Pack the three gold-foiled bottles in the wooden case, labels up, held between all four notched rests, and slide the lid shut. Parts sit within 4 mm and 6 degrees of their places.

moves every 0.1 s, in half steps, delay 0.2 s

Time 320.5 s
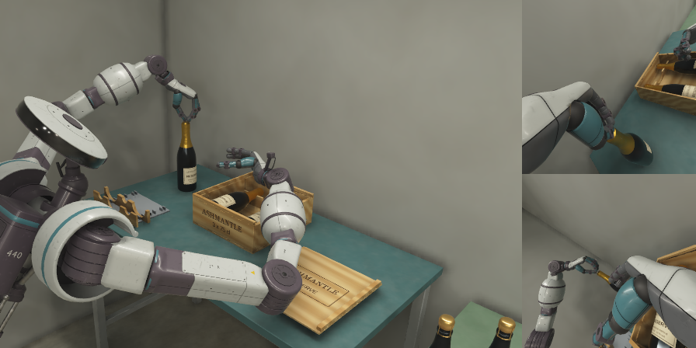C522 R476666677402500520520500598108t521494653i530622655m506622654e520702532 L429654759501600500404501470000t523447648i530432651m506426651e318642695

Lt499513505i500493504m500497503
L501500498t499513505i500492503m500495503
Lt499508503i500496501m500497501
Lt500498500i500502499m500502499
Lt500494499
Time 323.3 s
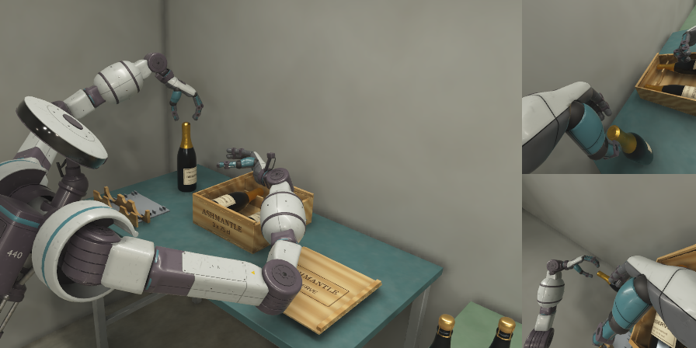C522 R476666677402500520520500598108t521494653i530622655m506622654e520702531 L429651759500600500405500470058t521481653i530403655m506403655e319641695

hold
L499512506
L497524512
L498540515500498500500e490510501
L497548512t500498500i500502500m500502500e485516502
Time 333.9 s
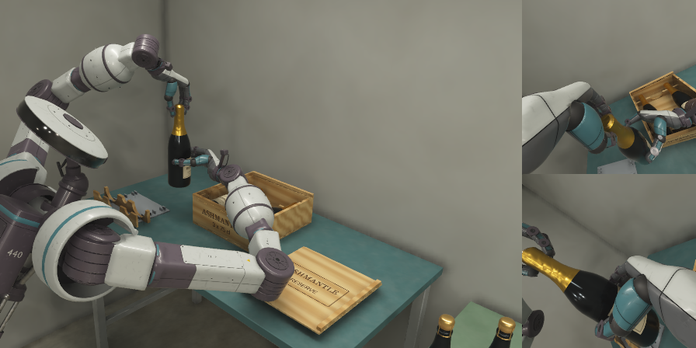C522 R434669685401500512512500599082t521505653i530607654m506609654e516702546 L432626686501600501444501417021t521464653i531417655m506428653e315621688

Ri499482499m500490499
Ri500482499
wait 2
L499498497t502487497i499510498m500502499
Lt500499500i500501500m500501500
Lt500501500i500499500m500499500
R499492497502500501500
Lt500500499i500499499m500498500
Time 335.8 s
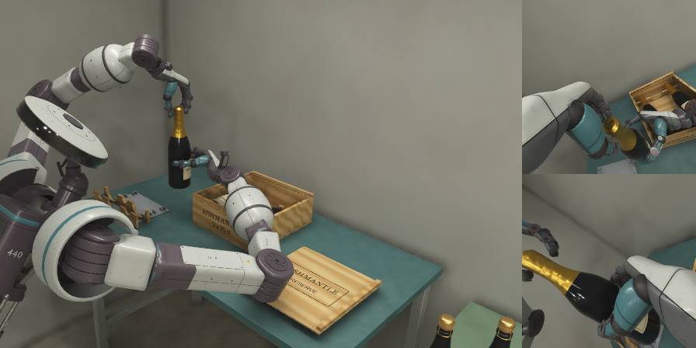C522 R434670685401499512512500599079t517507653i529606655m505607655e515703546 L432626686501600501444501417047t521477653i530408655m506409654e315621688

L499422497e519460484
L499418494e520456482
Rt511529498i500482499 L498430496e518466486
R506494499501500498500 L498454496e515478491
R513496501503498492500 L498480499e508490495
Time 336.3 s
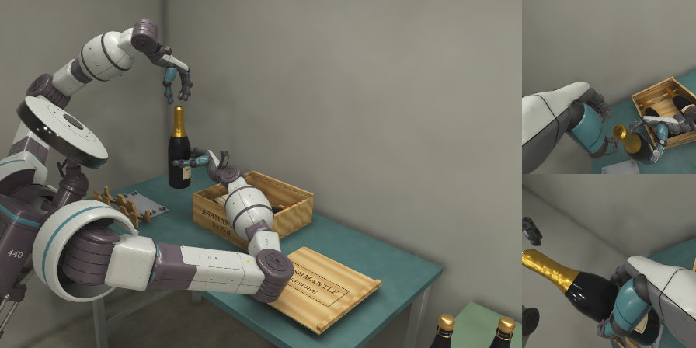C522 R434670685401499512512500599079t518507653i529606655m505607654e515703546 L432612686501600500444501417046t521475653i530408655m506409654e319614686

R526496504505494484500 Le501496498
R537494504508492479500
R549496504511490474500
R557496507513490468500
R561496507512488465500e502462523
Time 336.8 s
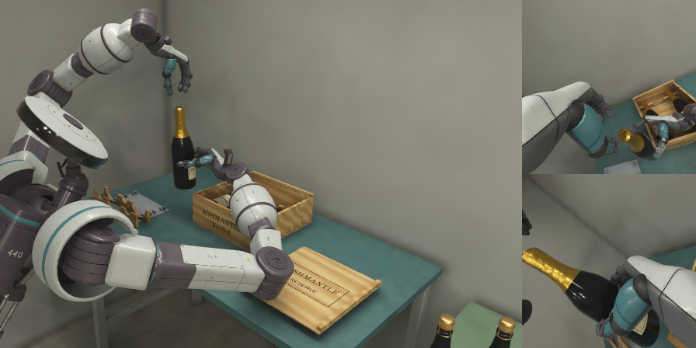C522 R439671686401509509508495600078t520507653i528606654m505606654e515701548 L432606686501600501444501417046t521475653i530408655m506409654e320612685

R563496508513486463500t502528498e503456525
R561498507513486463500e499458528
R560500506513486463500e498460527
R560498506515486465500e496458533
R560502506512484465500e494458532
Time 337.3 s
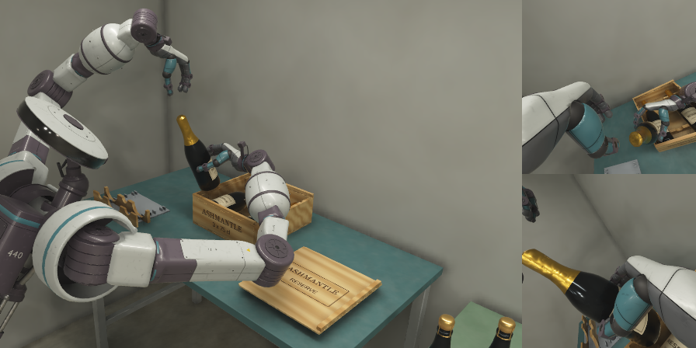C522 R455674688407538501494484598078t516507653i528605655m505606655e515694553 L432606686501600501444501417046t521475653i530408655m506409654e320612685

R557502507512484465500e493454534
R555502506512484465500
R553502505512484465500
R556502504512484462500
R556502504512482462500
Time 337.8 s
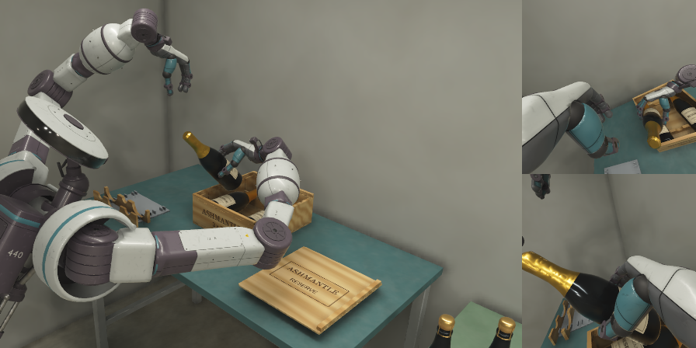C522 R470678689423564495474477594078t515506653i528605655m505606655e514684561 L432606686501600501444501417046t521475653i530408655m506409654e320612685

R553502505510482464500
R553504505510482464500
R552504504512482462500
R554502503513482463500e490454520
R553502502512484465500
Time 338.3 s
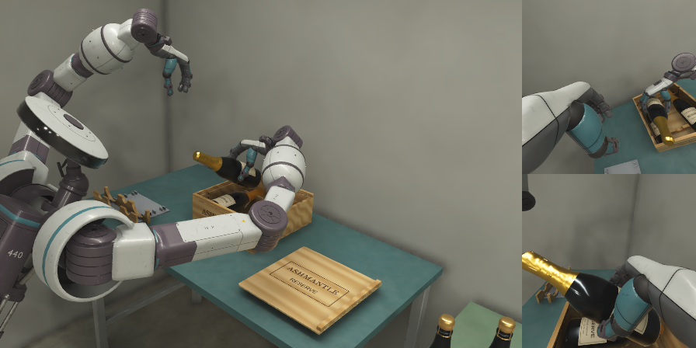C522 R486682691448585492453479586079t517506653i529605655m506606655e510675569 L432606686501600501444501417046t521475653i530408655m506409654e320612685

R553502502510484464500
R553504502512484462500
R549502504512484465500
R544500501510484469500
R533498499509488475500
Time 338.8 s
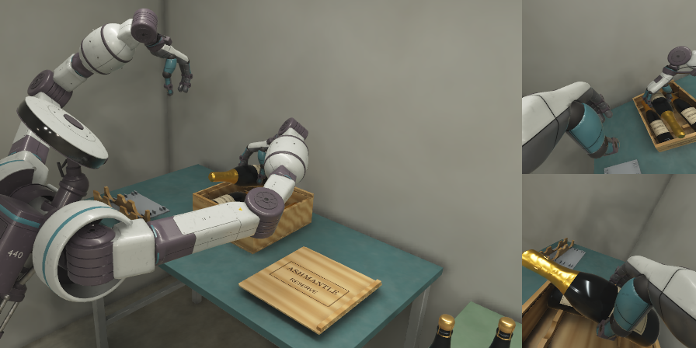C522 R501687693477597497435487575079t519506653i529605655m506606655e508667573 L432606686501600501444501417046t521475653i530408655m506409654e320612685

R526494500505492480500
R514492500503494488500
hold
hold
hold
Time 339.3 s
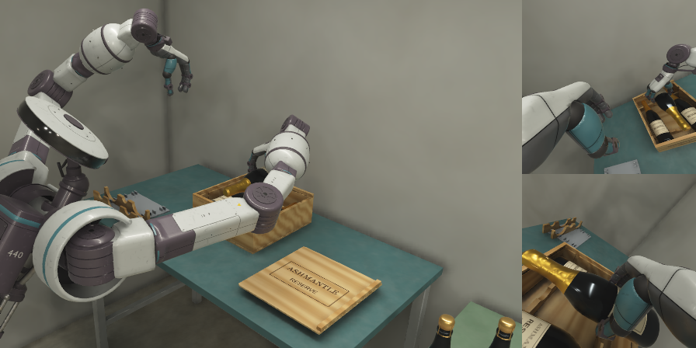C522 R511689694497600502427496568079t520506653i529605655m506606655e508664574 L432606686501600501444501417046t521475653i530408655m506409654e320612685

R499488497
R497492498
R492498502499500497500
R491512504498500496500
R494530501e501508498
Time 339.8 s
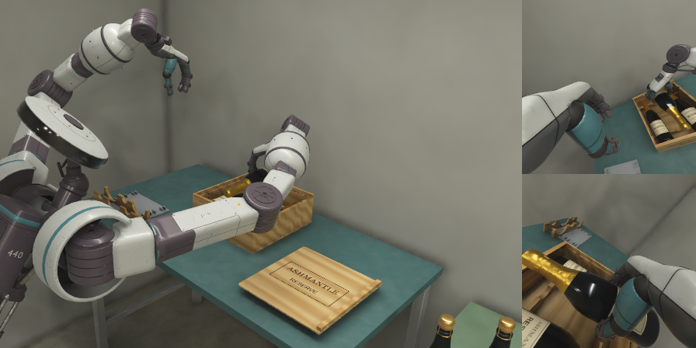C522 R511690694497600502426497567079t520506653i529605655m506606655e508664574 L432606686501600501444501417046t521475653i530408655m506409654e320612685

R499544497e505518491
R502548497e505528489
R499548497e503528495
R498548496e504526493
R497540498
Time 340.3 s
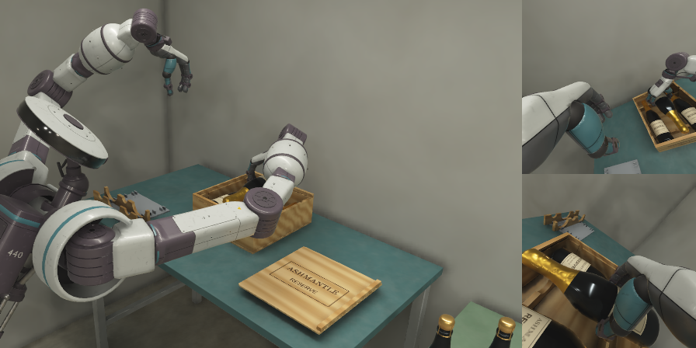C522 R510701694499600501426499567079t520506653i529605655m506606655e508669573 L432606686501600501444501417046t521475653i530408655m506409654e320612685

R499534497
R499522497
R500516496t501529498i500483499
R499506497
hold
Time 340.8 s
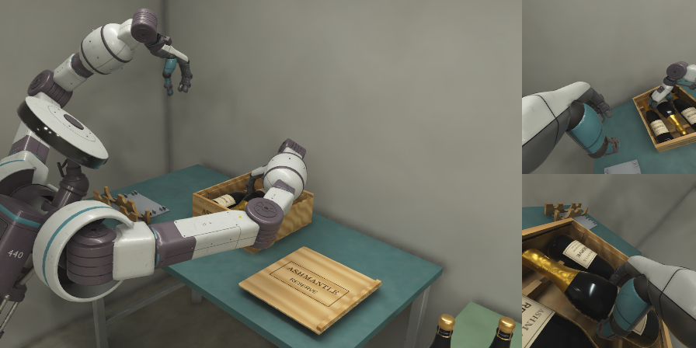C522 R510714694499600501426499567079t520506653i529605655m506606655e508676572 L432606686501600501444501417046t521475653i530408655m506409654e320612685

R497488498
hold
hold
R498492499500502500500
R498498499
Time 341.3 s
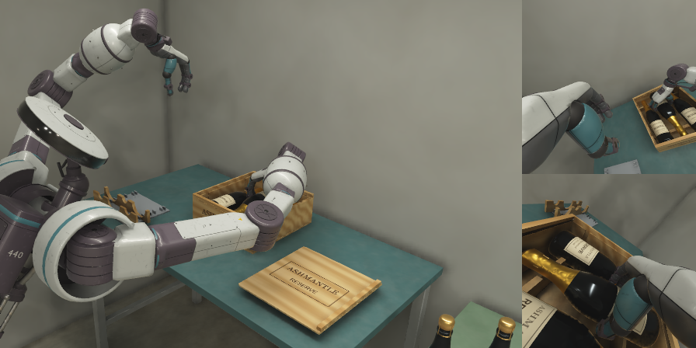C522 R510716694499600501426498567079t520506653i529605655m506606655e509677571 L432606686501600501444501417046t521475653i530408655m506409654e320612685

R497502498
R497502498
R498500499
R499496497
R499492497
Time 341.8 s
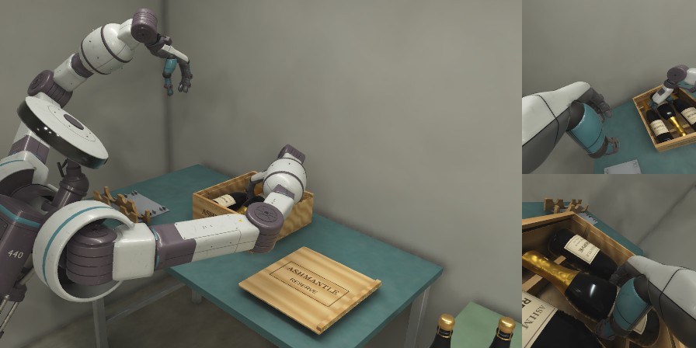C522 R510719694499600501427498568079t520506653i529605655m506606655e509679571 L432606686501600501444501417046t521475653i530408655m506409654e320612685

hold
hold
R498498499
hold
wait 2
Rt501517499i500489499m500494499
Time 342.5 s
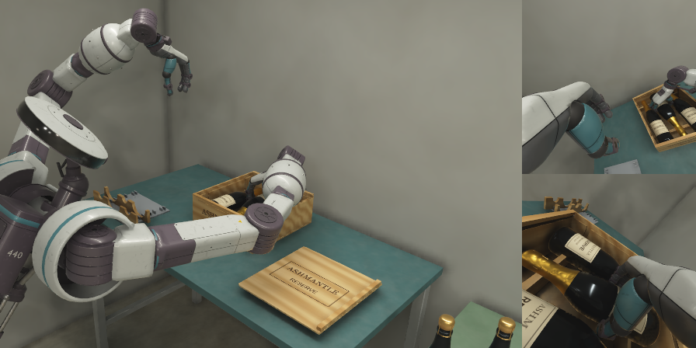C522 R510720694499600501427498568078t519507653i529605655m506606655e508679571 L432606686501600501444501417046t521475653i530408655m506409654e320612685

Rt500503500i500498500m500499500
Rt500499500i500501500m500501500
hold
Rt500499500i500501500m500501500
Ri500501500m500501500
Rt500497500i500503500m500503500
Ri500504500m500504500
Rt500498500
Ri500503500m500504500
R498494499i500503500
R498482499t501498500m500504499
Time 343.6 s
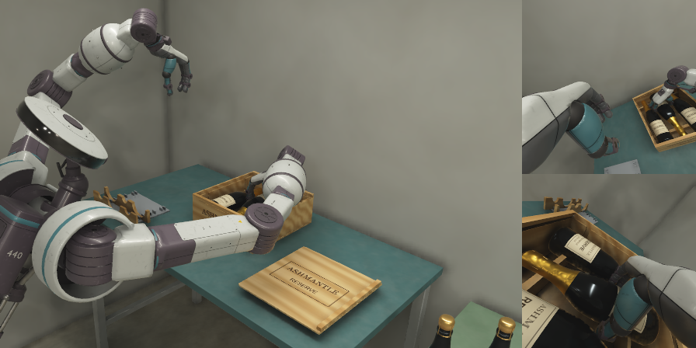C522 R510719694499600501427498568085t518504653i529609655m506609655e509679571 L432606686501600501444501417046t521475653i530408655m506409654e320612685

R500468500
R500458500t501497500i501503499m501500500
R501452498t501500500m500499500
R501446498t501501500
R500434500e500462504
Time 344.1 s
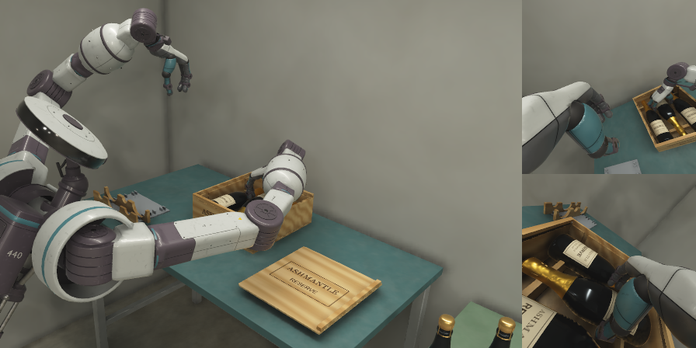C522 R510713694499600501427498568090t519502653i529612655m506613654e509677572 L432606686501600501444501417046t521475653i530408655m506409654e320612685

R500418500t501501500e496452510
R500404500t501501500e494444510
R500400500e490444513
R498408499e489448514
R500422500t501500500e488454516
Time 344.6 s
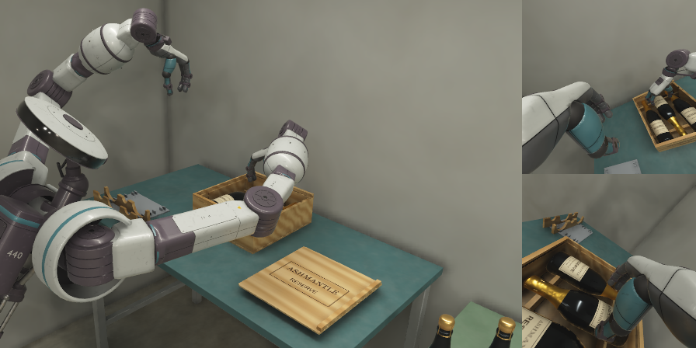C522 R510693694499600501427498568088t520504653i530612654m506612654e508667573 L432606686501600501444501417046t521475653i530408655m506409654e320612685

R500446500e491468511
R500472500e495482504
hold
hold
hold
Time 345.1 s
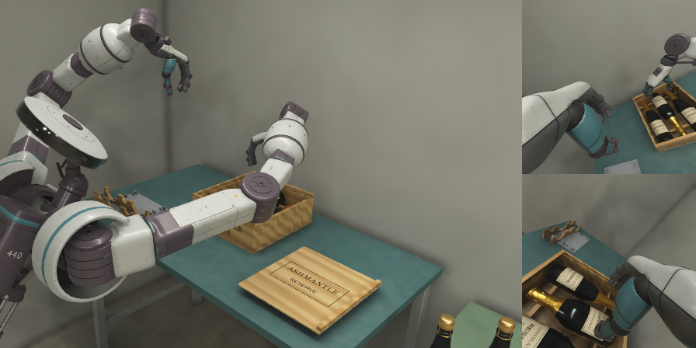C522 R510678693499600501427499568088t521504653i530612654m506612654e506657576 L432606686501600501444501417046t521475653i530408655m506409654e320612685

hold
hold
R501502503
R502502504
hold
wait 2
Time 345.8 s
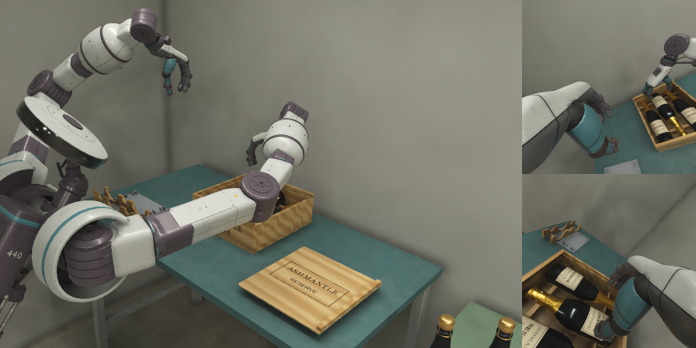C522 R510678694499600501427499568088t521504653i530612654m506612654e505657576 L432606686501600501444501417046t521475653i530408655m506409654e320612685

R472506499502510501500t500502500i500497500m500498500
R443514500500520500500t500505500i500493500m500494500
R415522501499528502500t500509500i500490500m500491500
R397522502499534502500t500511500i500489500m500489500e527518456
R386528502502538501500t500511500i500489500m500489500e526508457
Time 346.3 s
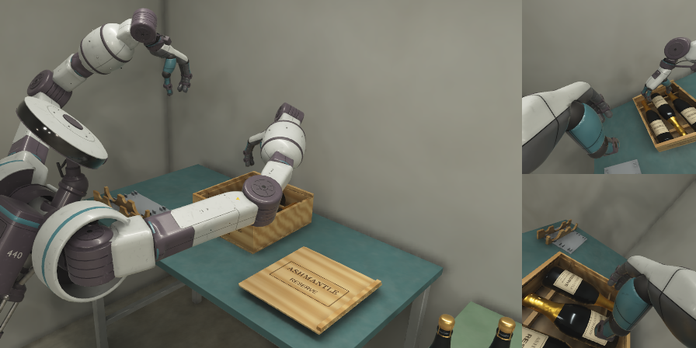C522 R505680694499600501432499573084t521505653i530609654m506610654e508659573 L432606686501600501444501417046t521475653i530408655m506409654e320612685

R384526501502538501500t500510500i500489500m500489500e518500471
R384526501501538503500t500509500i500489500m500489500
R386526502501540503500t500509500i500489500m500489500
R386528502502540501500t500509500i500489500m500488500
R386528502500538500500t500510500i500495500m500495500
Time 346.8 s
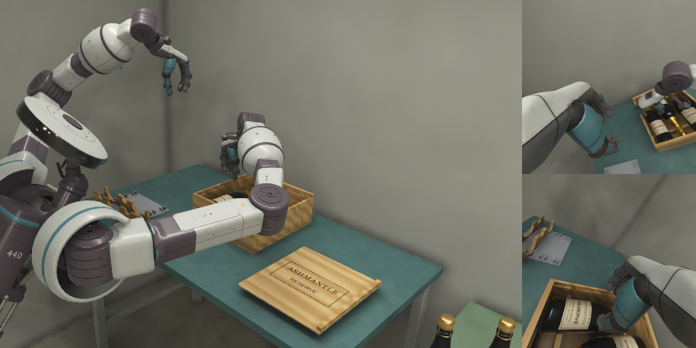C522 R477686695500600501459499591051t522521653i530592654m506593654e513661565 L432606686501600501444501417046t521475653i530408655m506409654e320612685

R386526502499538502500t500510500i500495500m500495500e480480532
R385524504499538502500t500501500m500499500e473476540
R386528502500538500500t500508498i500491499m500494499e464476551
R386526502500538500500t500501500i500499500m500498500e457480558
R386528502500538500500t500504499i500499499e450488565
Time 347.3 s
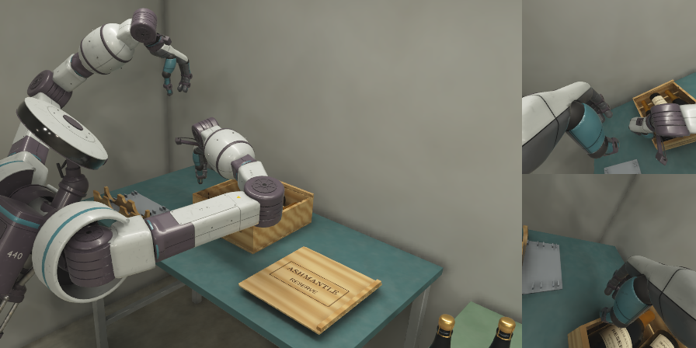C522 R448693695499600500493500600028t522533654i530581655m506582655e509656571 L432606686501600501444501417046t521475653i530408655m506409654e320612685

R385526504500540500500t501509498i500496499m500498499e436484576
R386528502498540499500t500500501i500502500m500501500e427484580
R386526502498538499500t499498501e419488582
R386526502500538500500e412496582
R387528503500540500500e403496581
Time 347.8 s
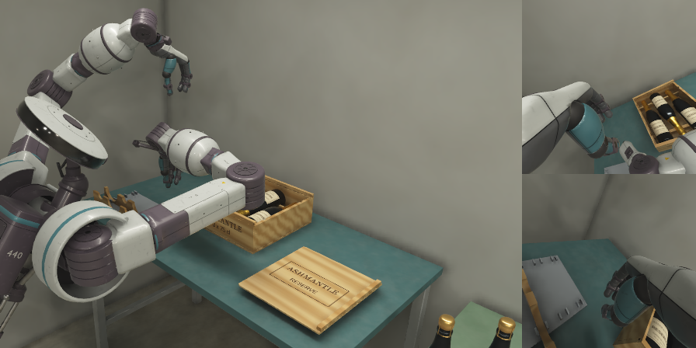C522 R419700696499600501528499596016t522541652i530576653m506579654e495652589 L432606686501600501444501417046t521475653i530408655m506409654e320612685

R386528505498540499500e395498578
R387526503498538499500e387504576
R403524501498532499500e402504559
R426518501499524497500e422506543
R461510502499514497500e456502522
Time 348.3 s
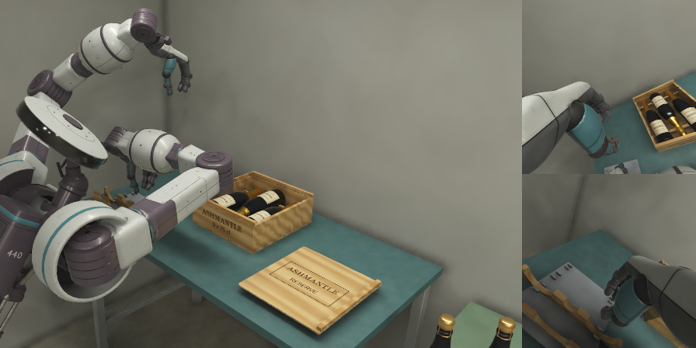C522 R390707697499600501560500580024t521536653i530580654m506581654e470652609 L432606686501600501444501417046t521475653i530408655m506409654e320612685

R487504499e483502508
hold
R501500498
R500500500
R503512499499500502500
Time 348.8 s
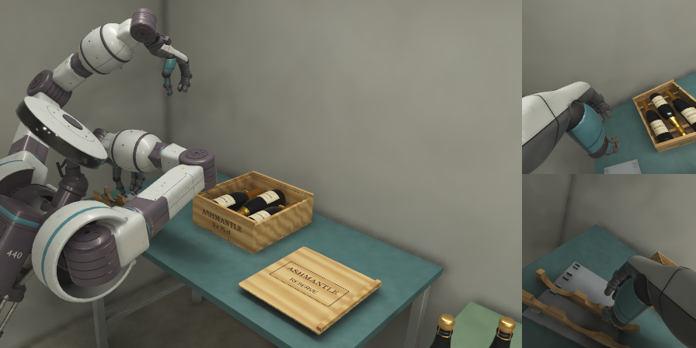C522 R380710697500600500569500573024t521536653i530580654m506581654e459653615 L432606686501600501444501417046t521475653i530408655m506409654e320612685

R508524495
R513536494
R513542494
R508542495
R502534497e503514499
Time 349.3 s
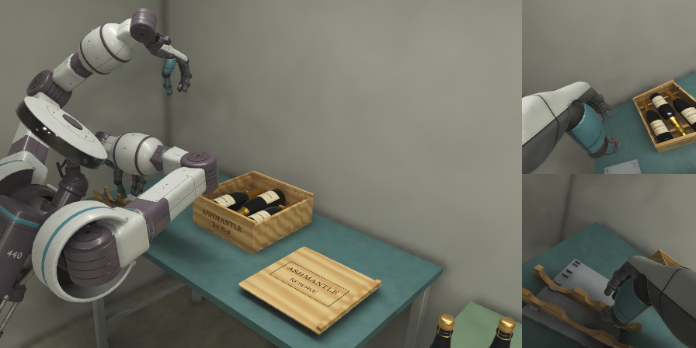C522 R381714696500600500569500573024t521536653i530580654m506581654e460655614 L432606686501600501444501417046t521475653i530408655m506409654e320612685

R500526500e503510499
R500520500e503510499
R500512500e500504500 L500500500
hold
R500500500
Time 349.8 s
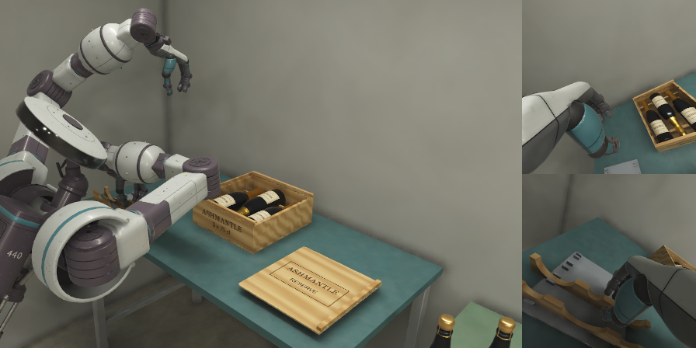C522 R382722695500600500568500573024t521536653i530580654m506581654e461660614 L432606686501600501444501417046t521475653i530408655m506409654e320612685

hold
Rt500502500m500499500
Rt500506500i500497500m500496500
hold
Rt500505500i500497500m500496500
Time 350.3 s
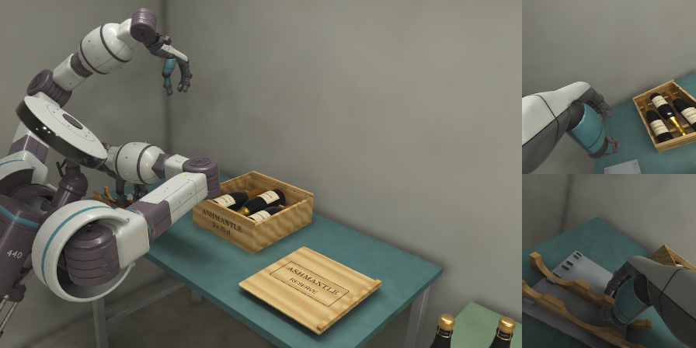C522 R382723695500600500569500573023t521536653i530580654m506580654e461659614 L432606686501600501444501417046t521475653i530408655m506409654e320612685

Rt500505500i500496500m500495500
Rt500504500
Rt500505500i500496500m500495500
Rt500500499i500496501m500501500
Ri500496500
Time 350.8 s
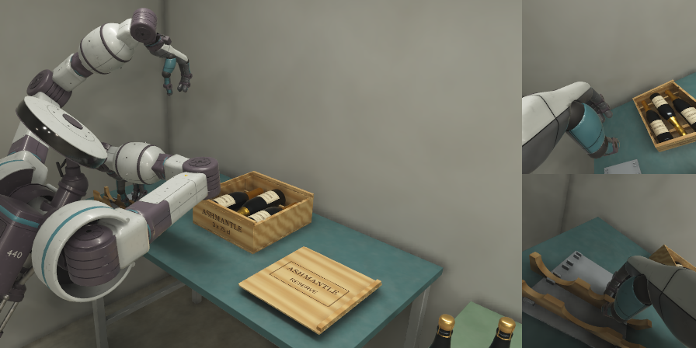C522 R382722695500600500568500573011t521543654i530575654m506574655e461659614 L432606686501600501444501417046t521475653i530408655m506409654e320612685

Rt501507498i500498499m500498499
Rt502517496i500493497m500494498
Rt503525492i500489495m500491497
Rt502524491i499486494
R500492500i499485494m501490496
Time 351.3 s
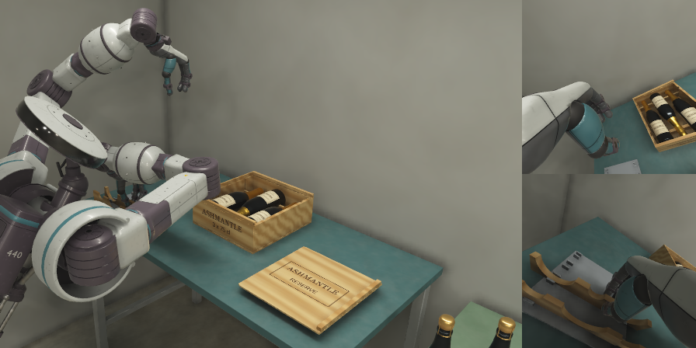C522 R382723695500600500569500573008t522545653i530574655m506574655e461659614 L432606686501600501444501417046t521475653i530408655m506409654e320612685

R500482500t502522492
R500462500
R500446500
R502428501e500458496
R500420500e501434491
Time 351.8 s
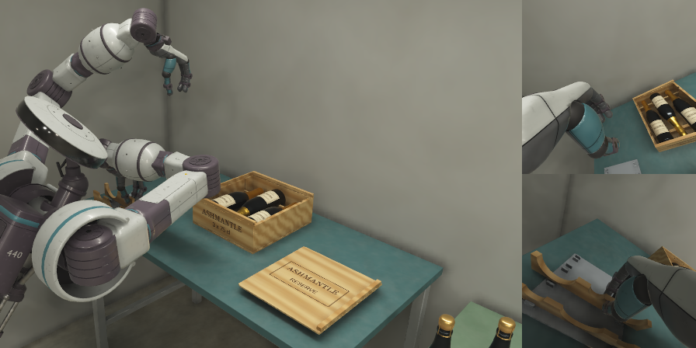C522 R382717695499600500568500573007t521546653i529574654m506574655e461658614 L432606686501600501444501417046t521475653i530408655m506409654e320612685

R500428500e497422489
R498444499e496440491
R500468500e499470494
hold
hold
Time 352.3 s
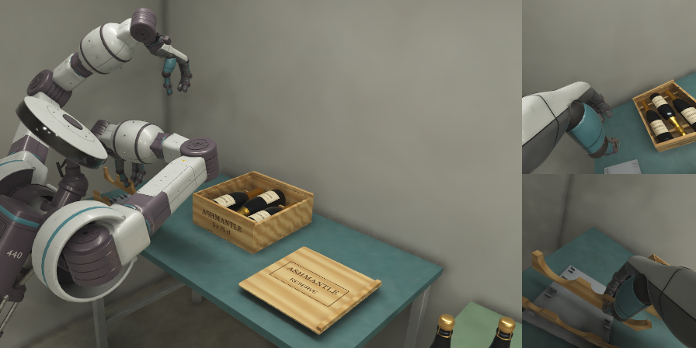C522 R382701695500600500568500573007t521546653i529574654m506574655e461643612 L432605686501600501444501417046t521475653i530408655m506409654e320612685

hold
R506486478507502507500 L510506504493502496500t500499500i500503499m500501500
R515472453516504512500e553472464 L519512507487504490500t500496500i500506499m500504500
R529458431524506517500e576448441 L532522513481506486500i500505500
R533450417528508520500e587458432 L538524514477508481500t500496500i500504500m500504500
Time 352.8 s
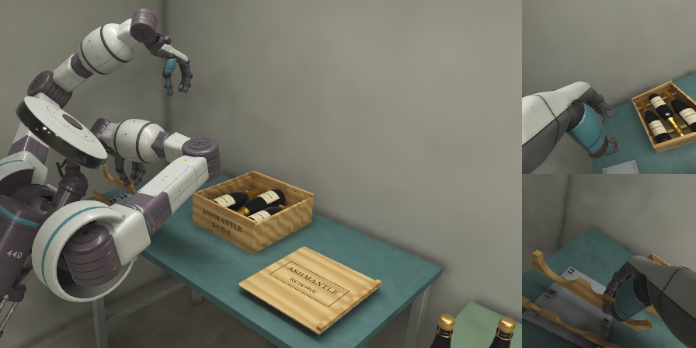C522 R383698693497600503569500572007t522546653i529574654m506574655e462643611 L433606686503600498443500418045t521475653i530410654m506410654e320612685

R539446411531508522500e595486427 L540526515473510479500t500497500i500503500m500504500
R542452413530508523500e593506426 L539530517472510478500t500497500i500504500m500504500
R551450426530510523500e591510422 L540530520473510476500t500497500
R560456434528510522500e588520418 L541532518474510477500t500501500i500499500m500499500
R571458445530508521500e593538411 L539530517474510477500t500495499i500502499m500501500
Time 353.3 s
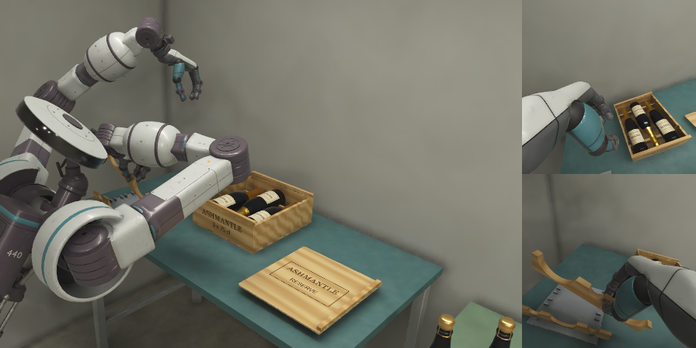C522 R391685673480593531574494567007t522546653i529574654m506574655e485636594 L444613689519595476437493423033t522470653i530416654m506416654e320622689

R582458455531508522500e592558404 L542530516473510479500t500499500i500501500e498532511
R595460465530508523500e591564392 L542530516473510479500i500500501m500499500e502554515
R602464472530508523500e585564381 L540530515474508477500t500495500i500503500m500501500e510562518
R607464479531508522500e576562373 L541534518472508478500t500500501i500499500e508564514
R608466482533508523500e567566370 L542532516472510478500t500498500i500502499m500501500
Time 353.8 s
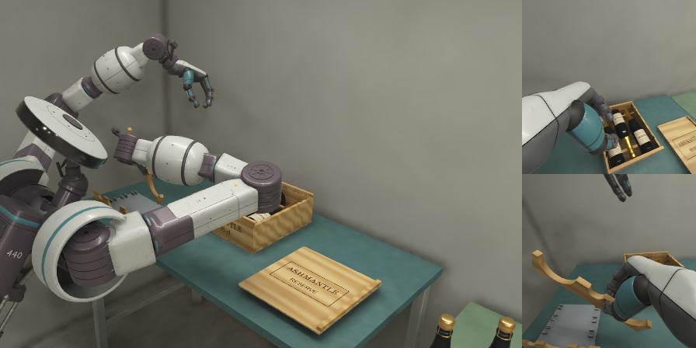C522 R411674662467576556581492559007t522546653i529574654m506573655e508646570 L455620692532582453428489431030t522468653i530417655m506416654e321634693

R609466487531508522500e557566370 L542532516473510479500t500502500i500498500
R612472494531508522500e540566379 L543532515474510477500
R612472501530508521500e531562385 L543532515474510477500
R612478508528508520500e520558399 L543534515472510478500
R612480517526508519500e513554414 L542534516472510478500
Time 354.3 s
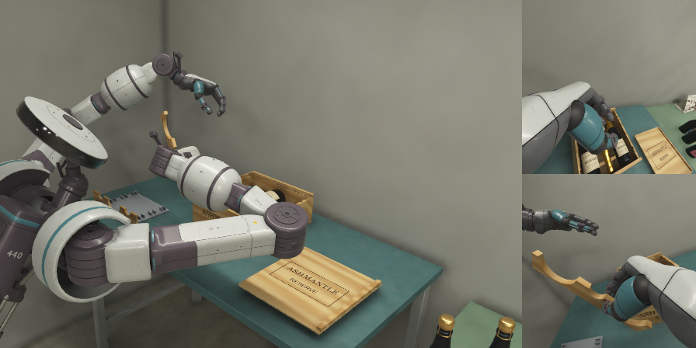C522 R439664659459550576586493550007t522546653i529574654m506573655e524662538 L466627695541562433420489441029t522467653i530417654m506417654e324649697

R612484525526506516500e507552429 L542534516473510479500
R611486529524506515500e503548443 L543534515473508479500
R610488531521506515500e500546458 L544534513473508479500
R610488535521506515500e498542473 L545534511473510479500
R609488537522506514500e498542477 L545536514473510479500
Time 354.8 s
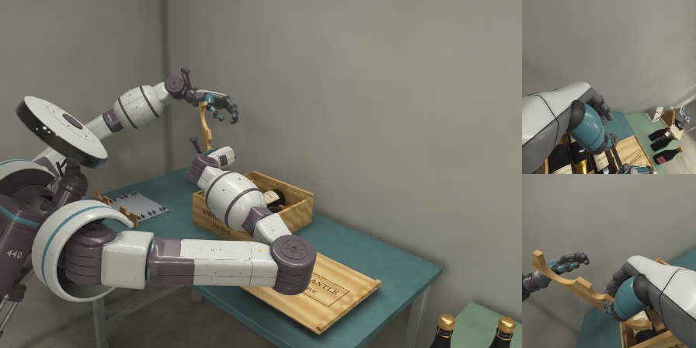C522 R467658665458527587589496544007t521546653i529574654m506573655e527674517 L477634698544536418414491450029t522467653i530417654m506417654e332665698

R609490537524508515500e496542488 L546534512472510478500
R604490534522508514500e494544499 L545532511473510479500
R588492529518506513500e491552506 L537530509477508481500
R571490523514504511500e489556514 L528522508482506487500
R539496513 L514512504489504491500
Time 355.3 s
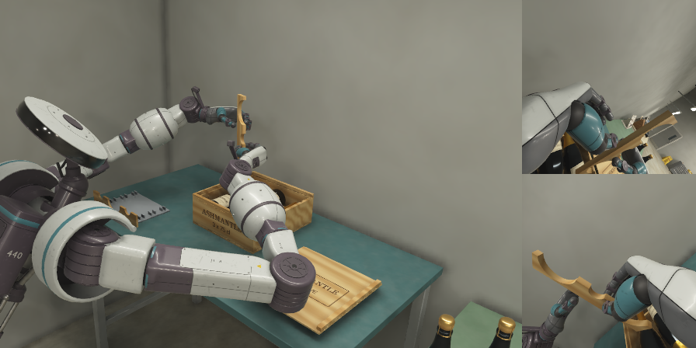C522 R494654674461506592592499540007t522546653i529574654m506573655e527684512 L488641701541508409409498459029t522467653i530417654m506417654e345682696

L506504499
R500496500503502499500
hold
Rt501521492m500490495
hold
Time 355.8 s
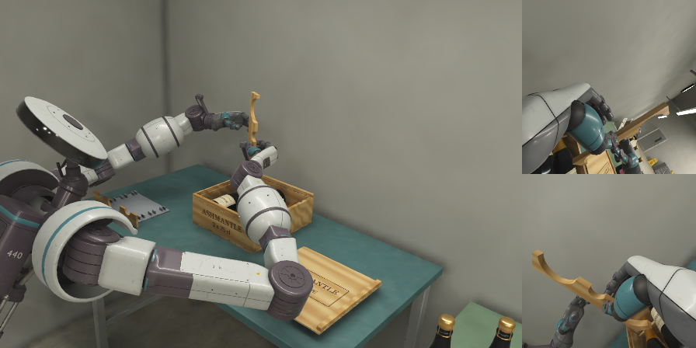C522 R501653677462500592592500538007t522546653i529574654m506573655e525691513 L491643702539500408408500461029t522467653i530417654m506417654e351689694

hold
L502500501
L502502504
hold
hold
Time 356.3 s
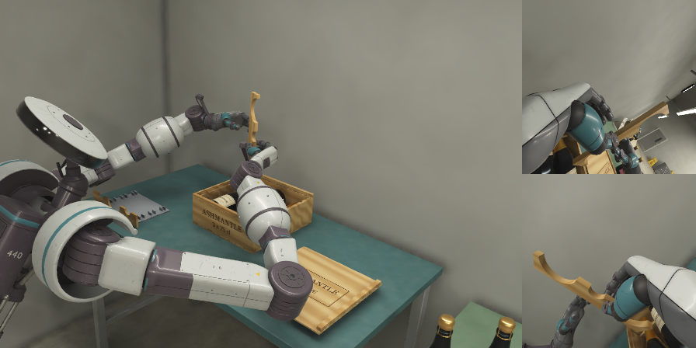C522 R501653677462500592592500538007t521546653i529574654m505573654e525691513 L491643702539500408408500461029t522467653i530417654m506417654e352689694

hold
hold
L505500489499500502500
L511502479500500504500
L518504467500500504500
L520502463500500504500
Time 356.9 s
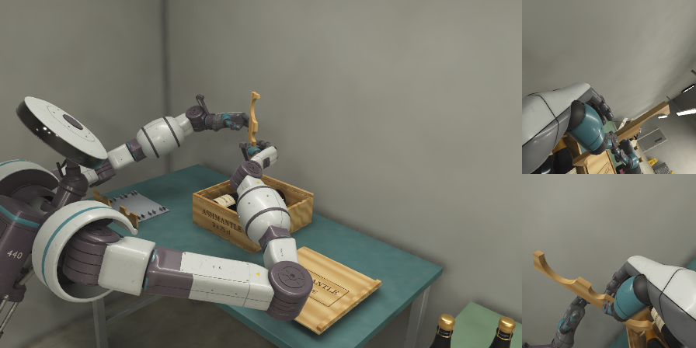C522 R501653677462500592592500538007t521546653i529574654m505573654e525691513 L492644701539500408408499461029t522467653i530417654m506417654e352689694

L520502463498500503500
L517500466498500503500
L513502471
L510500473e499496502
L509500477e497496501
